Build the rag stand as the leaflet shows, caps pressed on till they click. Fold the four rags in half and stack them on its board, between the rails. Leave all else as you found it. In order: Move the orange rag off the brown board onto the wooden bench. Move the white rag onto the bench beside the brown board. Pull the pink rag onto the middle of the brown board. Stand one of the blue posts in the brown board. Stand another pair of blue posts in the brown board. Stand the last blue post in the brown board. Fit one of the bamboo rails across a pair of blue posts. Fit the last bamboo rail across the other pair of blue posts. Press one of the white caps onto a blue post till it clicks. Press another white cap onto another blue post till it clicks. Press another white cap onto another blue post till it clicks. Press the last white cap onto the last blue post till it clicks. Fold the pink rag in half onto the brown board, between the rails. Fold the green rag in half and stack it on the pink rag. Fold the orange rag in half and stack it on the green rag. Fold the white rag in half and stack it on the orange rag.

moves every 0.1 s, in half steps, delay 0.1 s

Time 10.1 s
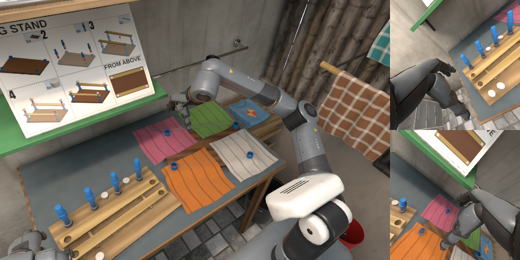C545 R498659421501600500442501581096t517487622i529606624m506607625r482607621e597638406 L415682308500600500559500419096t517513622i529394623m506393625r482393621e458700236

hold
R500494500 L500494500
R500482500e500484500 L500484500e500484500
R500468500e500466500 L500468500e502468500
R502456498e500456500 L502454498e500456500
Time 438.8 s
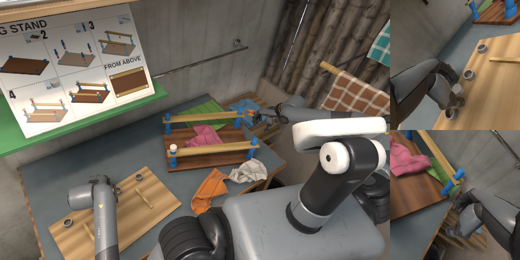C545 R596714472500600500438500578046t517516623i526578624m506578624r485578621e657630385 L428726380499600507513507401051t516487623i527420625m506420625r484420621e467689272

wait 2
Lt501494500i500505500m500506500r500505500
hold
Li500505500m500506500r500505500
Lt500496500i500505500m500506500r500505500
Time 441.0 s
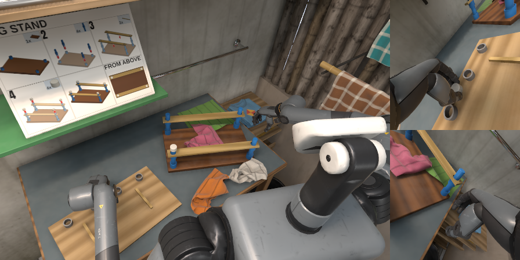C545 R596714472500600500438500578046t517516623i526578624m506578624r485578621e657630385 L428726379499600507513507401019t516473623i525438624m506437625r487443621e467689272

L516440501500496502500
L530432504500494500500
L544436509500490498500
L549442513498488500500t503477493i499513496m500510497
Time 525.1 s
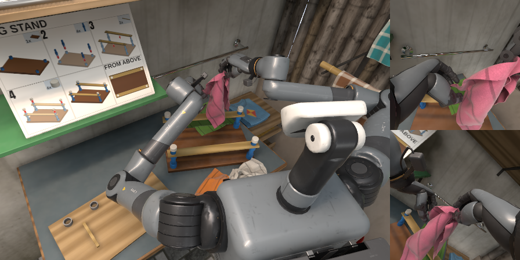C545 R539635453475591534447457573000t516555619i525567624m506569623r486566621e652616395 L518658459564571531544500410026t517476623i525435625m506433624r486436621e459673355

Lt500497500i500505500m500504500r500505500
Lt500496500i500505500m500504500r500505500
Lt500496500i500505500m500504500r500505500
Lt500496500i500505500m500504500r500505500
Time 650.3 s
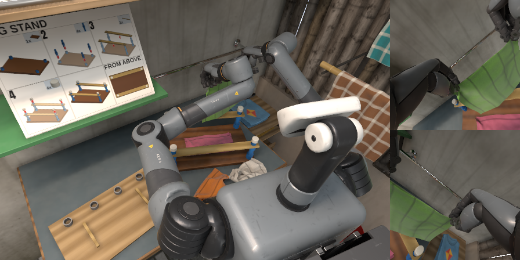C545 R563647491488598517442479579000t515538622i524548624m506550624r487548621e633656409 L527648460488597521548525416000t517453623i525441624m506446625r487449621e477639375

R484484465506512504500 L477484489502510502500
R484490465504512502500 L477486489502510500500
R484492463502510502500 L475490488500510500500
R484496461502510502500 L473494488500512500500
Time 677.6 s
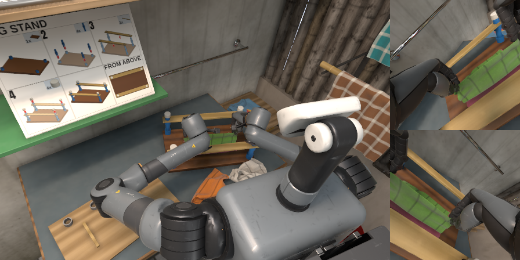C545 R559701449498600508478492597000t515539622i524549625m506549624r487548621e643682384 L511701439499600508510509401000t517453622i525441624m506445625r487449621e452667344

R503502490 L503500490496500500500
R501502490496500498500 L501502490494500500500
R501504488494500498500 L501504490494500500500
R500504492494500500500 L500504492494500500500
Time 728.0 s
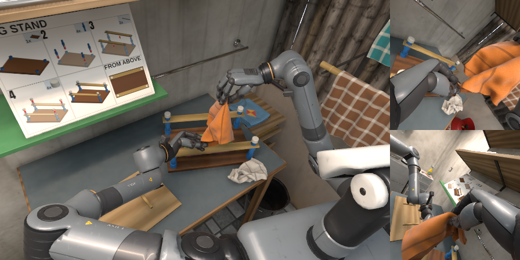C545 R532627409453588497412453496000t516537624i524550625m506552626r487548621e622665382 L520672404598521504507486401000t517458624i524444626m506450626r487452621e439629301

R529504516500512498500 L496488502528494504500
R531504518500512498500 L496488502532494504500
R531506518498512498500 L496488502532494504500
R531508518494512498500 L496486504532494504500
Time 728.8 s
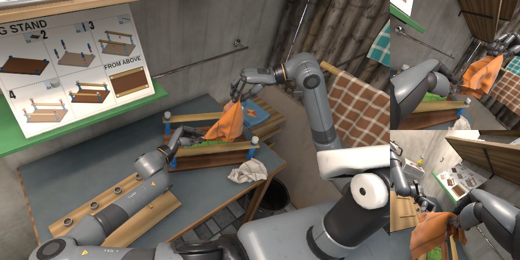C545 R544630417456590500411456512000t516537624i524550625m506552626r487548621e630667380 L518666406595524521514526405000t516458624i524444626m506450626r487452621e440647292

R531512518492512498500 L501466508506490526500
R531512518492512498500 L501464508502490528500
R529512516490512499500 L501464510500490530500
R527510514490512499500 L503466510498490530500
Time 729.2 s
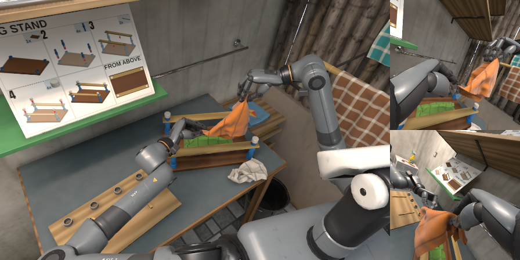C545 R551633420456590499412458523000t516537624i524550625m506552626r487548621e634669378 L517659408587539530515536408000t516458624i524444626m506451625r487452621e441652290

R525508514490512499500 L503464510498488530500
R523508511492510501500 L503464508498488530500
R523508509492510501500 L503464508498490530500
R522508507490510501500 L503464510498490530500
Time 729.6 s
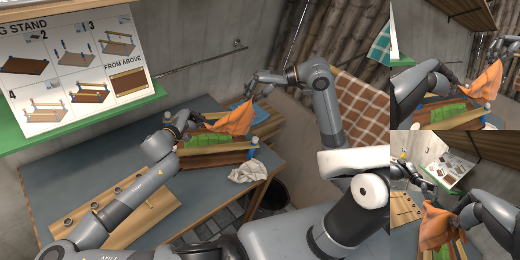C545 R557635423456590496415460533000t516537624i524550625m506552626r487548621e637670376 L517652410573558536514538409000t516458624i524444626m506451625r487452621e441649294

R520508507490510501500 L503464510500490530500
R519506509490510503500 L507460508500490530500
R520506507490510503500 L512456507500488530500
R520508507490510501500 L520448505500488530500
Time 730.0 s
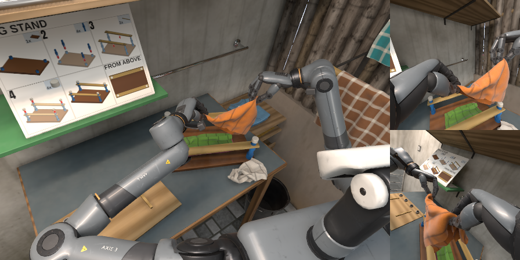C545 R561636425454588493418461543000t516537624i524550625m506552626r487548621e639672374 L517645412555573540512541409000t516458624i524444626m506451625r487452621e440643301

R520508507490510501500 L526442504502488530500
R520508507490510503500 L530440504502488530500
R520506507490510503500 L528442504502488530500
R518506507492510501500 L526448504500490528500
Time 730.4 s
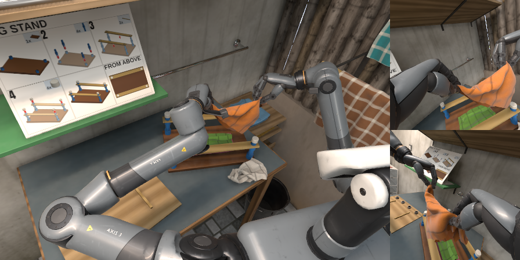C545 R565638426451587489423463552000t516537624i524550625m506552626r487548621e641673372 L522633414534583545511544411000t516458624i524444626m506451625r487452621e443636314

R516506505492508501500 L522454503500492524500
R512504503494506502500 L518464503501494518500
R508502502496504500500 L512476501501496512500
R502500502498502500500 L506488500
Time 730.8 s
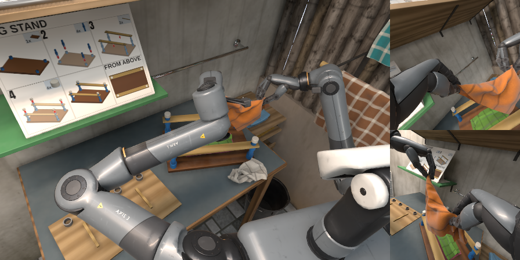C545 R569639428449585487427466559000t516537624i524550625m506553626r487548621e643674371 L526623415514587547509547412000t516458624i524444626m506451625r487452621e449627327

hold
hold
hold
hold
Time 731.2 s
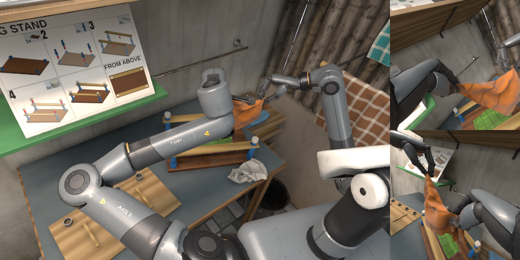C545 R569639428449585487427466560000t516537624i524550625m506553626r487548621e643674371 L527622415513587548508547412000t516458624i524444626m506451625r487452621e449627327

hold
hold
hold
hold
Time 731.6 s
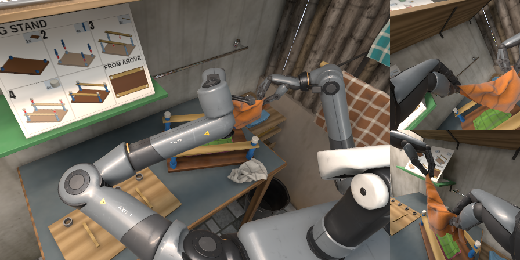C545 R569639428449585487427466560000t516537624i524550625m506553626r487548621e643674371 L527622415513587548508547412000t516458624i524444626m506451625r487452621e449627327

hold
hold
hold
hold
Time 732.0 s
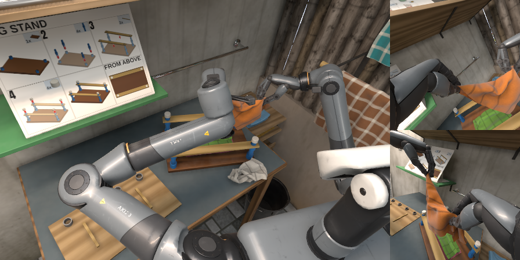C545 R569639428449585487427466560000t516537624i524550625m506553626r487548621e643674371 L527622415513587548508547412000t516458624i524444626m506451625r487452621e449627327

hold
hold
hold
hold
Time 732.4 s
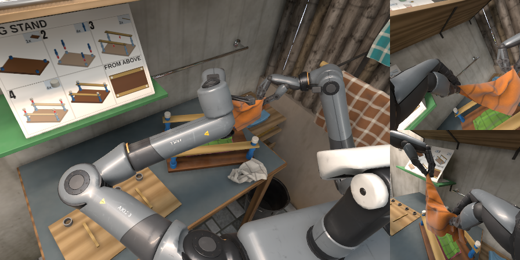C545 R569639428449585487427466560000t516537624i524550625m506553626r487548621e643674371 L527622415513587548508547412000t516458624i524444626m506451625r487452621e449627327

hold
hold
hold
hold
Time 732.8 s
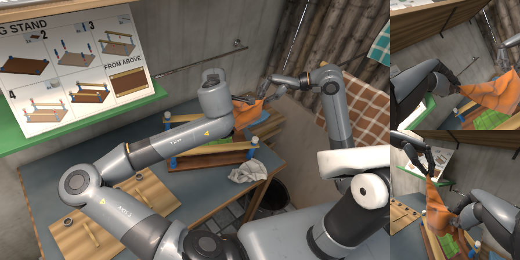C545 R569639428449585487427466560000t516537624i524550625m506553626r487548621e643674371 L527622415513587548508547412000t516458624i524444626m506451625r487452621e449627327

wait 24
Rt505529487i499484493m500490494r500503501
Rt502510495i500501499m500504498r499508500
Rt501488499i502520501m500516500r498525502
Rt501479500i502524501m500518500r498525501
Rt501477501i502521500m500520499r499516499
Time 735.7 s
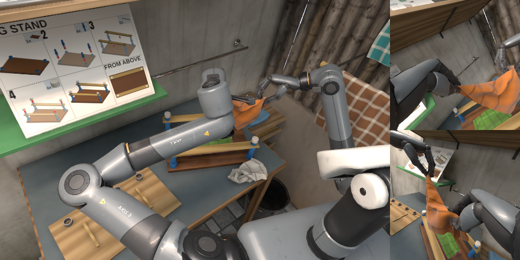C545 R569639428449585487427466560021t517528623i525566626m506566626r485569623e643674371 L527622415513587548508547412000t516458624i524444626m506451625r487452621e449627327

Rt500488500i501512499m500512499r499508498
Ri500505499m500506499
Rm500501500
hold
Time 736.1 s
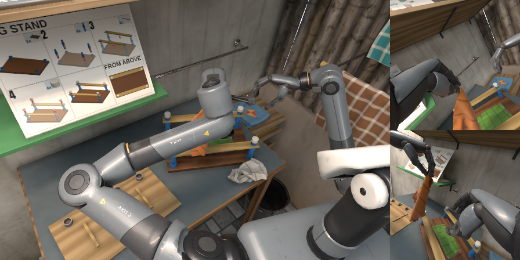C545 R569639428449585487427466560044t517516623i526577625m506577625r485576621e643674371 L527622415513587548508547412000t516458624i524444626m506451625r487452621e449627327

hold
hold
hold
hold
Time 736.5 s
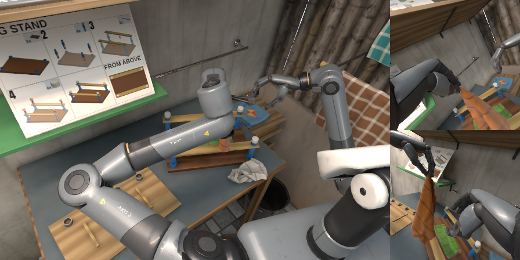C545 R569639428449585487427466560045t517516623i526577625m506577625r485577621e643674371 L527622415513587548508547412000t516458624i524444626m506451625r487452621e449627327

hold
hold
hold
hold
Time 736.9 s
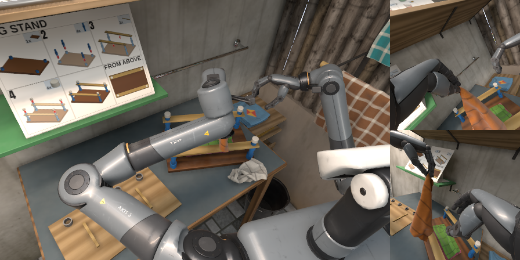C545 R569639428449585487427466560045t517516623i526577625m506577625r485577621e643674371 L527622415513587548508547412000t516458624i524444626m506451625r487452621e449627327

hold
hold
hold
R512502507496504504500
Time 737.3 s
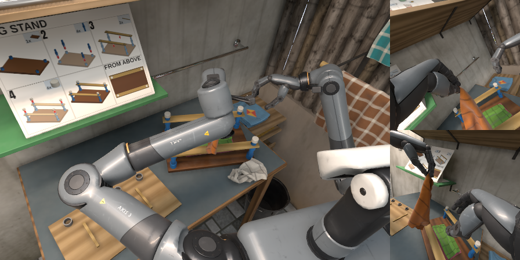C545 R569639428449585487427466560045t517516623i526577625m506577625r485577621e643674371 L527622415513587548508547412000t516458624i524444626m506451625r487452621e449627327

R523506513490508505500
R531516518483512509500
R533526520479516513500
R527534516477516515500
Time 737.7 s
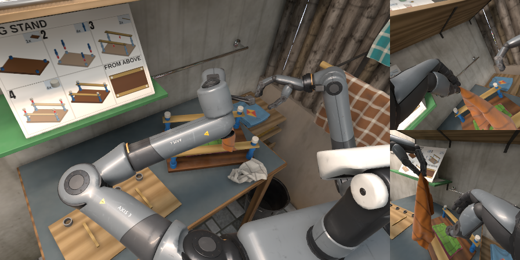C545 R574642431444581483434468568045t517516623i526577625m506577625r485577621e644676369 L527622415513587548508547412000t516458624i524444626m506451625r487452621e449627327

R521540509477514517500
R516546503477514517500e492540461 L498500498500498500500
R514548499479516517500
R508548497479516517500 L500498500
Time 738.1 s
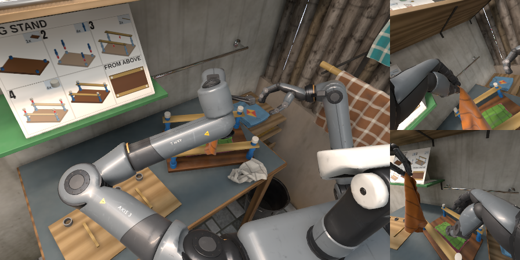C545 R578650432432570477446474580045t517516623i526577625m506577625r485577621e644683362 L527622414513587548509547412000t516458624i524444626m506451625r487452621e449627327

R502548494479514519500
R495550492481514519500
R487554489481514519500
R479554485481514521500
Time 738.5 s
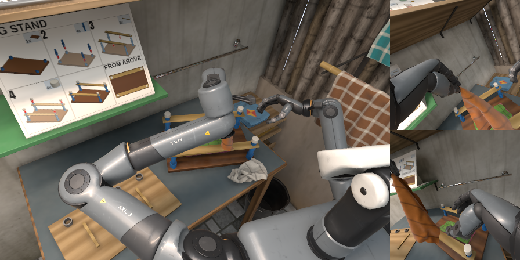C545 R577660431421556476459480589045t517516623i526577625m506577625r485577621e642692352 L527622415513587548509547412000t516458624i524444626m506451625r487452621e449627327

R473554484481514521500
R473548484485514519500
R477542485487512515500
R483532487489508513500
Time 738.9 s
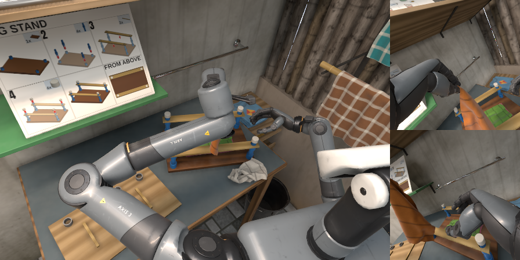C545 R571671428411540478471486595045t517516623i526577625m506577625r485577621e636699339 L527622415513587548509547412000t516458624i524444626m506451625r487452621e449627327

R487522491493506510500
R494512496
hold
R500500500
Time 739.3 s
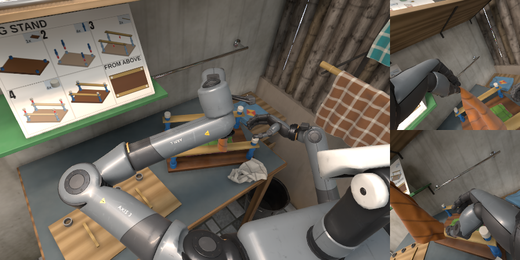C545 R569675426408534480475489596045t517516623i526577625m506577625r485577621e633702332 L527622415513587548509547412000t516458624i524444626m506451625r487452621e449627327

hold
hold
hold
hold
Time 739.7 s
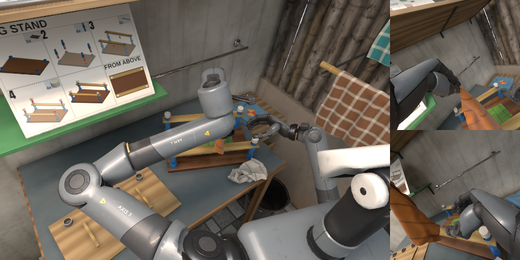C545 R569675426408534480475489596045t517516623i526577625m506577625r485577621e633702333 L527622415513587548509547412000t516458624i524444626m506451625r487452621e449627327

hold
hold
hold
hold
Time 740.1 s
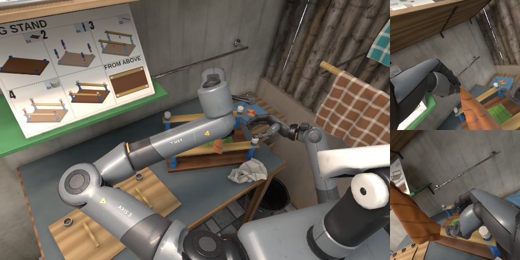C545 R569675426408534480475489596045t517516623i526577625m506577625r485577621e633702333 L527622415513587548509547412000t516458624i524444626m506451625r487452621e449627327

hold
hold
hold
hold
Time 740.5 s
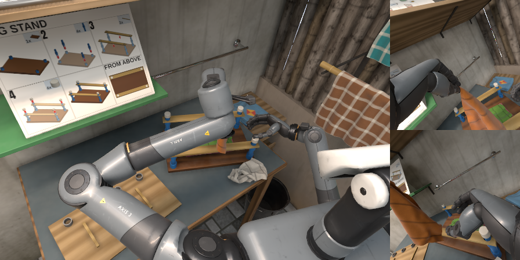C545 R569675426408534480475489596045t517516623i526577625m506577625r485577621e633702333 L527622415513587548509547412000t516458624i524444626m506451625r487452621e449627327

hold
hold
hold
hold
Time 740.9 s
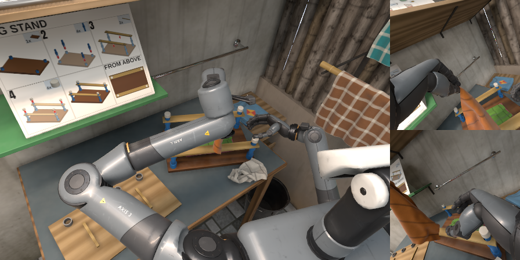C545 R569675426408534480475489596045t517516623i526577625m506577625r485577621e633702333 L527622415513587548509547412000t516458624i524444626m506451625r487452621e449627327

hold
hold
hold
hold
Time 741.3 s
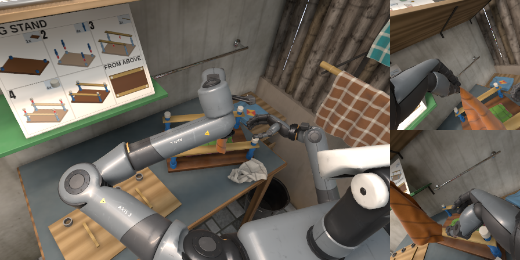C545 R569675426408534480475489596045t517516623i526577625m506577625r485577621e633702333 L527622415513587548509547412000t516458624i524444626m506451625r487452621e449627327

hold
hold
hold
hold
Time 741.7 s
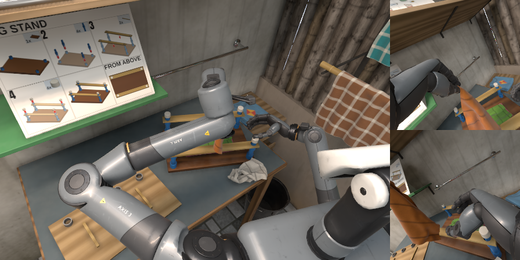C545 R569675426408534480475489596045t517516623i526577625m506577625r485577621e633702333 L527622415513587548509547412000t516458624i524444626m506451625r487452621e449627327

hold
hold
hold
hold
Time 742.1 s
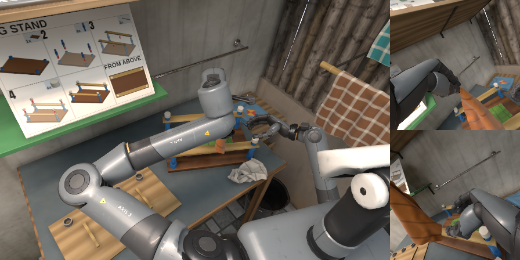C545 R569675426408534480475489596045t517516623i526577625m506577625r485577621e633702333 L527622415513587548509547412000t516458624i524444626m506451625r487452621e449627327

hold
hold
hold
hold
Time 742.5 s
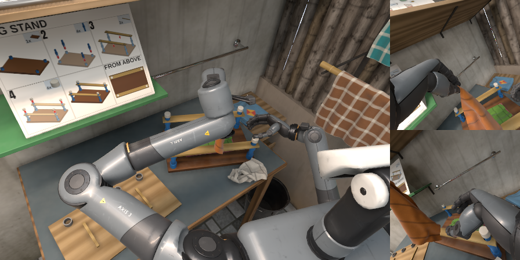C545 R569675426408534480475489596045t517516623i526577625m506577625r485577621e633702333 L527622415513587548509547412000t516458624i524444626m506451625r487452621e449627327

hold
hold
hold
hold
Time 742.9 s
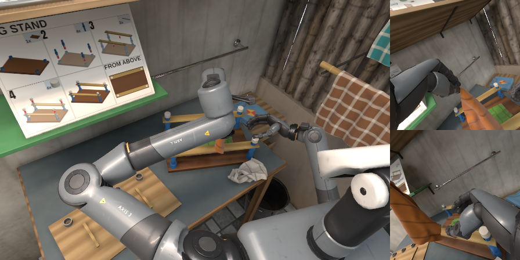C545 R569675426408534480475489596045t517516623i526577625m506577625r485577621e633702333 L527622415513587548509547412000t516458624i524444626m506451625r487452621e449627327

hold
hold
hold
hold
